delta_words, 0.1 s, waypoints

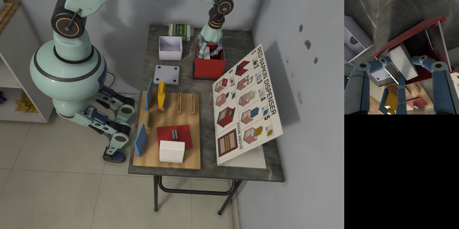R 187 774 896, -11 99 0, 47 6 -88, 51, tips 0 -33 146, 29 17 146, -29 17 147. Base. Camera 901, 4 82 57, 100 -4 0

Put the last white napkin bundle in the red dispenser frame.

R cw 1 close 1t500500500i500499500m500500500 B500500500
